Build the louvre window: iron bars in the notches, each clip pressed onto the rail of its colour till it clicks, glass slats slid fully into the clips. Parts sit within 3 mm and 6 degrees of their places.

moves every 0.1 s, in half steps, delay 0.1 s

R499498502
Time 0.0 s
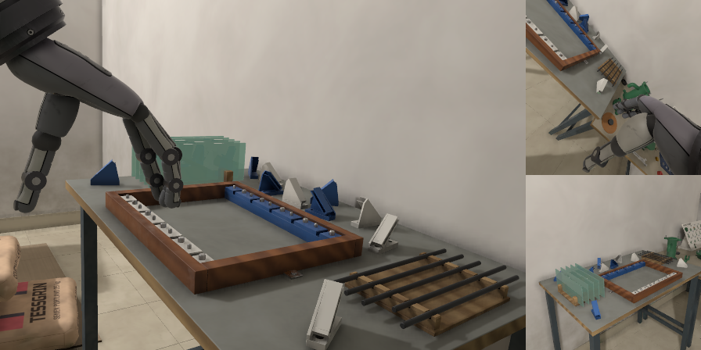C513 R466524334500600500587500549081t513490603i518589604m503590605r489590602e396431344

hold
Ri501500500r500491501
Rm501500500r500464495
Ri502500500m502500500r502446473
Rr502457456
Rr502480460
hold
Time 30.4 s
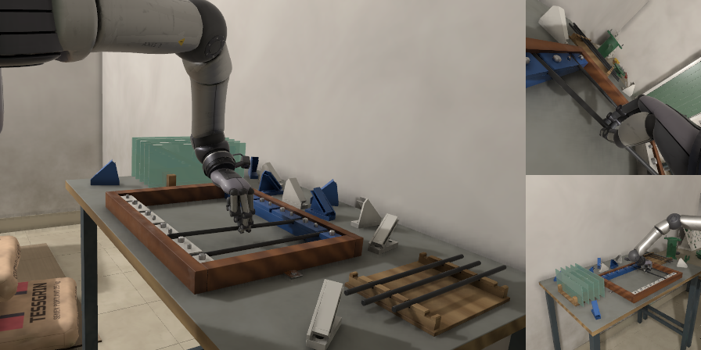C513 R491569452516597479550474417003t513531604i520546606m505547605r491536548e470485424

Rt500498500i500502500m500501500
R498500499t500497500i499503500m500503500
Rt500496500i500504500m500504500
Rt500494500i499509500m500506500r500499502
Rt500496500i500506499r500499504
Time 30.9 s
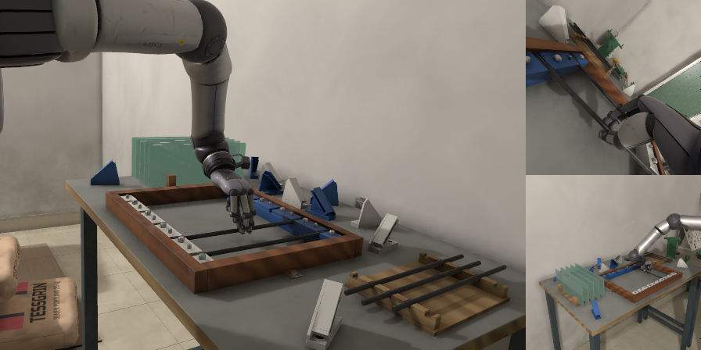C513 R491569452515597479550474417011t513527605i520550606m505551606r491536548e470485424

Rt500498500r500498505
Rr500499505
hold
R496486502r500500502
R492466507
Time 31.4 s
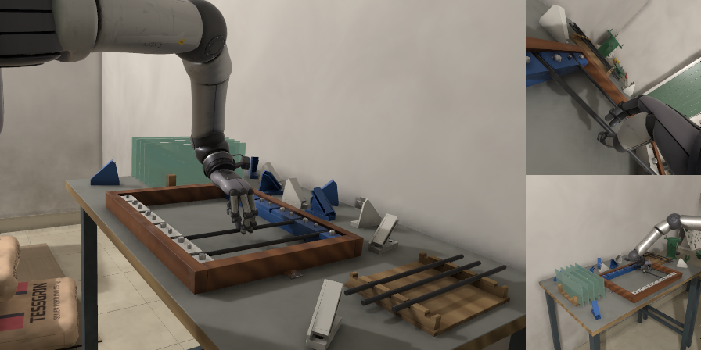C513 R491569452515597479550474417019t513524605i519555605m505554606r491534554e470485424

R506448499r500500501e512464489
R533444485500498500500e527458476
R568454467e542462464
R595470453500498500500e547470458
R608484446e549482455
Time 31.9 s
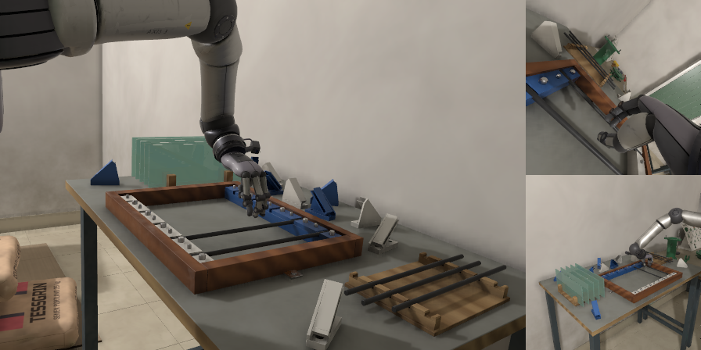C513 R498560450516597480551474418019t513524605i519555605m505554606r491534556e473478421

R612490441500498500500e548488454
R613492442e545494454
R613492442497498500500e540500453
R613492442
R613492442500496500500
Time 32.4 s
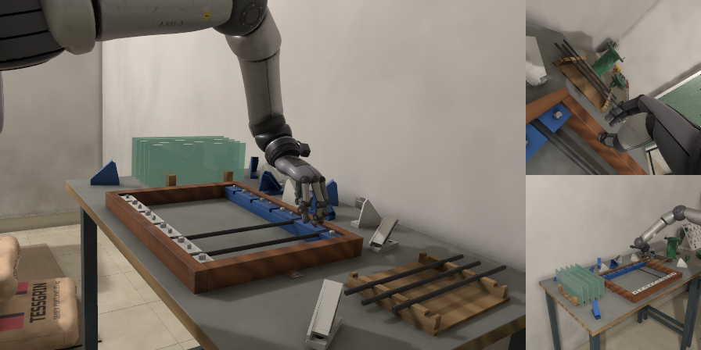C513 R524558437515597479552474418019t513524605i519555605m505554606r491534556e484475411

R613492442500496500500
R610492443
R602494446
R593496452e521532474
R578502460498498499500e516538480
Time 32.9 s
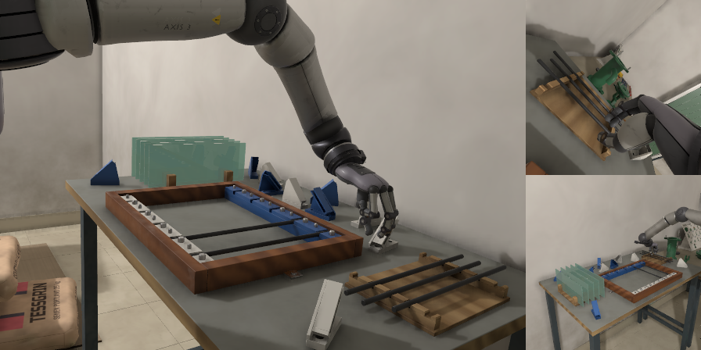C513 R549557424515597479553474419019t513524605i519555605m505554606r491534556e490478403

R562510468
R540514479
R520516488
R507512495
hold
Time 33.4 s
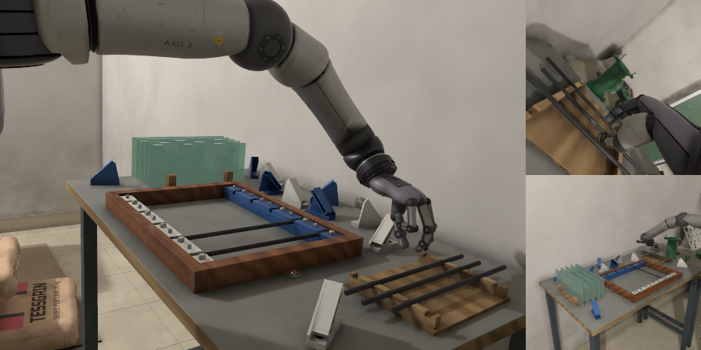C513 R560560418515596479554474420019t513524605i519555605m505554606r491534556e492487401

R497502500
hold
R497498500
hold
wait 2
R496516502502500501500
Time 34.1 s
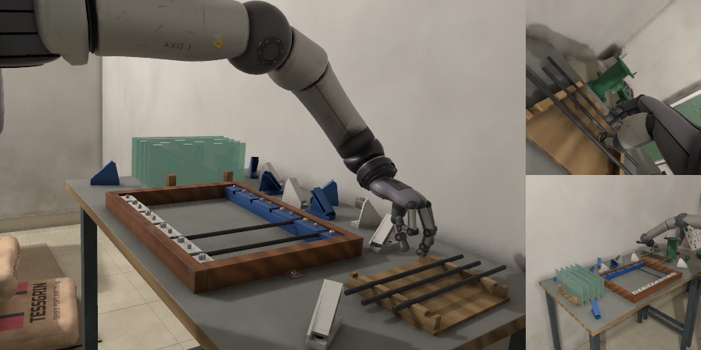C513 R560560419515596479554474420019t513524605i519555605m505554606r491534556e492487401

R496536505
R497546503
R501544498
R501532496
R501522493
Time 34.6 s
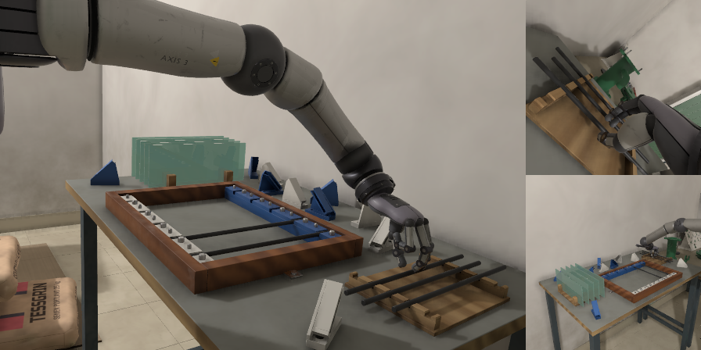C513 R560569419514597479554475420019t513524605i519555605m505554606r491534556e491496403

hold
R498504499
hold
hold
hold
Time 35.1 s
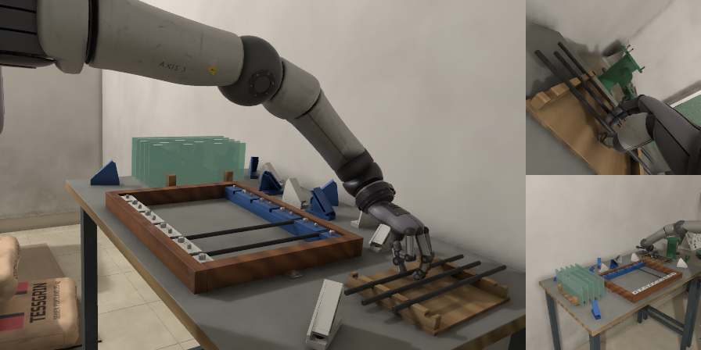C513 R561571418515597479554475420019t513524605i519555605m505554606r491534556e490498403

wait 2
Rt500505500i501495500m500494500
hold
Rt500505500i500495500m500494499
Rt500505500i500494500m500494499
Rt500505500i500494500m500499500
Rt500505500i500494500
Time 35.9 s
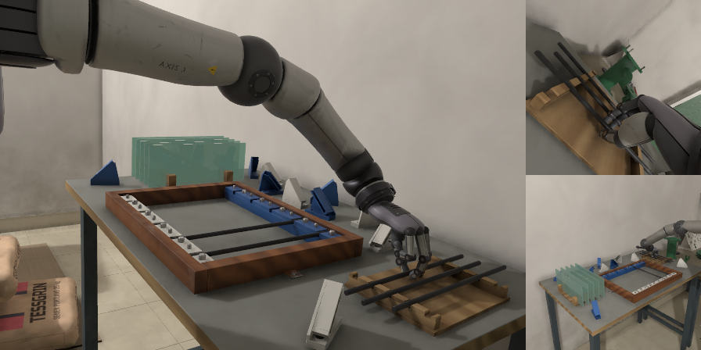C513 R561571418515597479554475420006t513530605i520548606m505548606r491534556e490498403

Rt500502499i499498499m500497499
Rt500506498i498496498m500494498r500500498
R497490500t500507497m500494497
R497474500r500500497
R497468500
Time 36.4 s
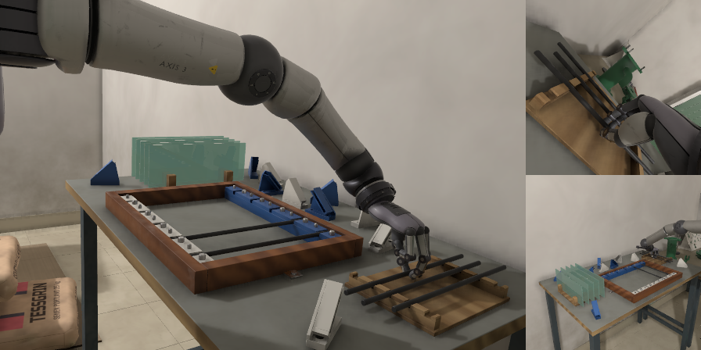C513 R561570418515597479554475420004t513531605i520547606m506547606r491534554e490497403

R497476497r500500498
R497488497i500497499m499497499r500500498
hold
Rr500500498
hold
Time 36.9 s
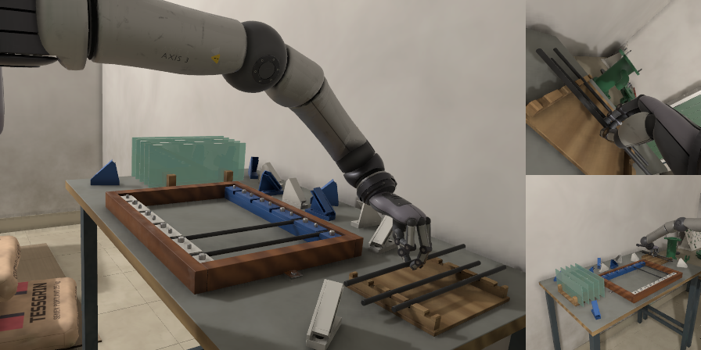C513 R561567418515597479554475420004t513531604i520547605m505547606r491534551e491493402

R496484499
R494462501t501507498m500496498r500501499
R482438509
R461422523e503424490
R433428538e497424495
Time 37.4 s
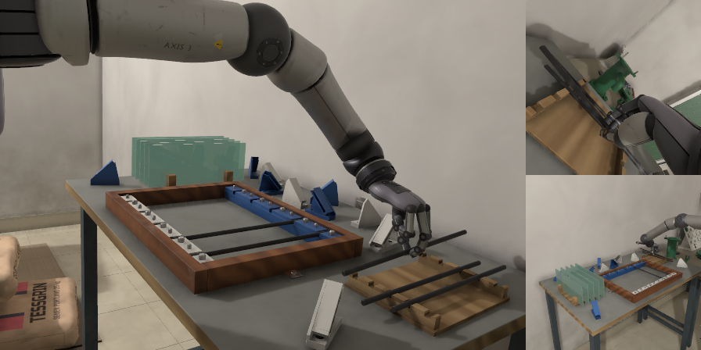C513 R558558420515597479554475420004t513531604i520547605m505547605r491535549e492484401

R412450552500502500500
R397474561r500501499
R390490566
R389498565
R389500565500502500500e467492540
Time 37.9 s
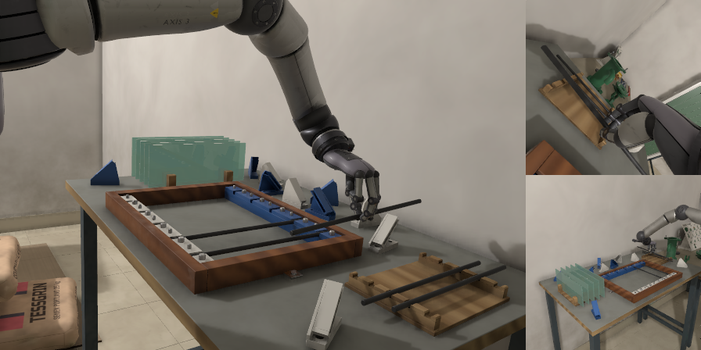C513 R537552433515597479554474420004t513531604i520547605m505547605r491536548e487474406

R389500565e465498544
R389500565e462502544
R389500565e460508547
R388500566500502500500
R388500566
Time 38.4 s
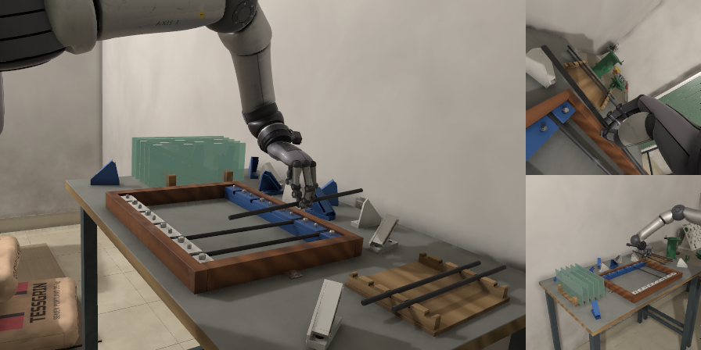C513 R515553447515597479553474419004t513531604i520547605m505547605r491536548e480474414

R388500566
R389502565
R393504563500502500500
R402512557
R414520549
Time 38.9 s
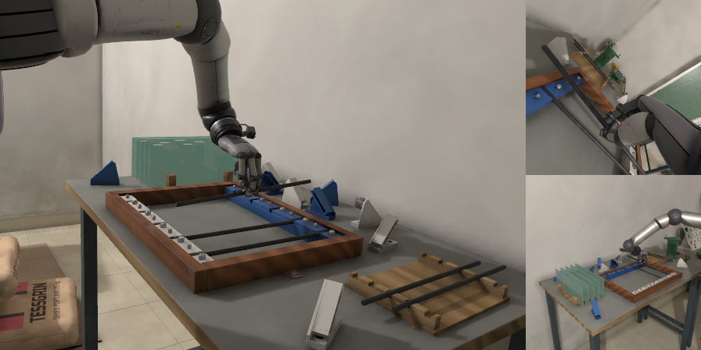C513 R491554462515597479552474419004t513531604i520547605m505547605r491536548e467478425

R434530537
R456538523
R476538514
R491530505
R497518500
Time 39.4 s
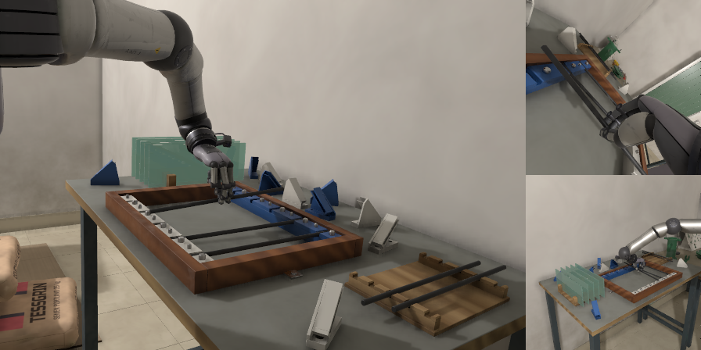C513 R480562469514597478552474418004t513531604i520547605m505547605r491536548e456490432

R498508499
hold
hold
hold
hold
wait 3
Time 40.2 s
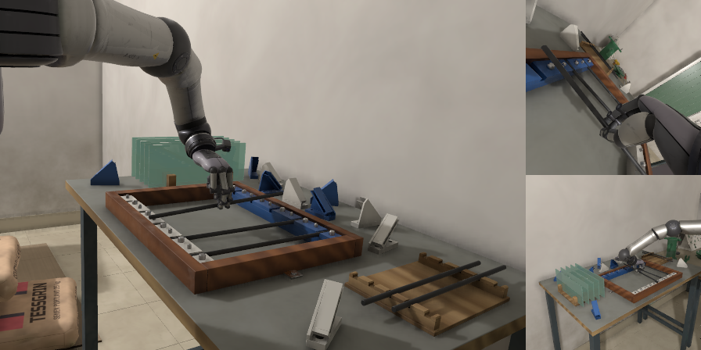C513 R480563469514597479552474418004t513531604i520547605m505547605r491536548e455491432

hold
R500502497496496505500t499508498m500497499
R500506497492490509500
R498510496491488511500
R497514497493490512500
R498514499494494511500
R502512501
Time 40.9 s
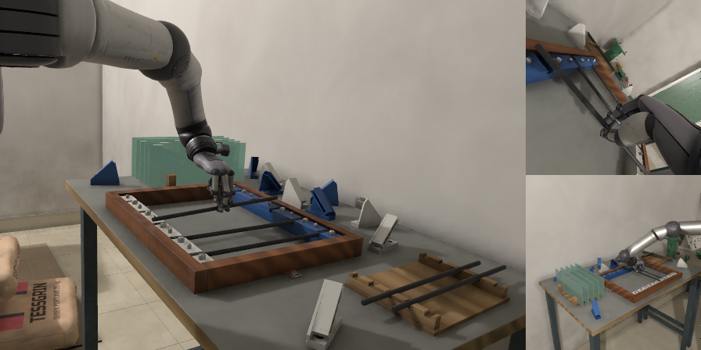C513 R480566468509596475559474423004t512531605i520547605m506547606r491536548e455494432

R505508504
R505508504
R503508503504500495500
R498508499503500493500t501507497
R497506497505500491500
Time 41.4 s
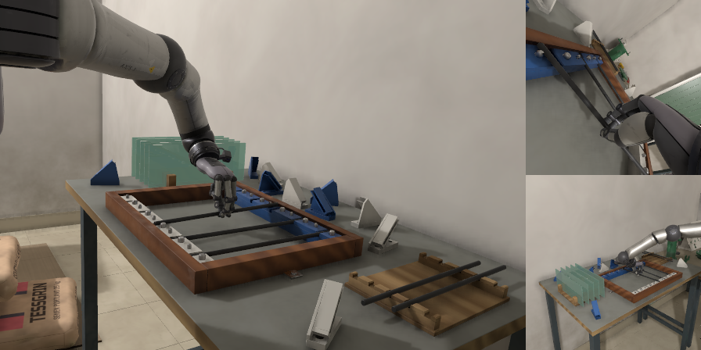C513 R481568469509596475559474424003t512531605i520546605m506547606r491536548e454497432

R496506499505500494500
Ri499496499m499495498
hold
Rm500497499
Rt501504499
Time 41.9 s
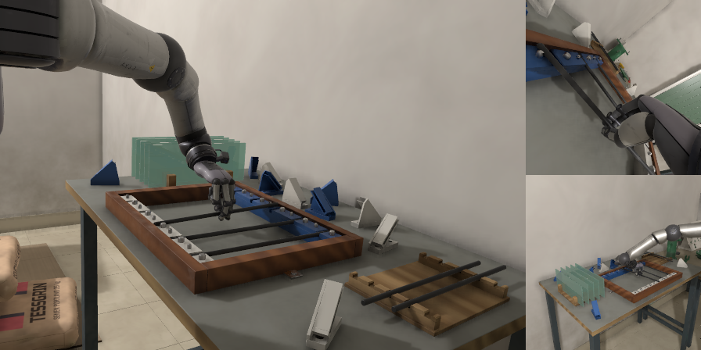C513 R480569469512597477558474423000t513534603i520545605m505545605r491536548e454497432

Rm500499499
hold
hold
R498498499t500502500i500499500m500499500
Rt500499500i500500501m500500501
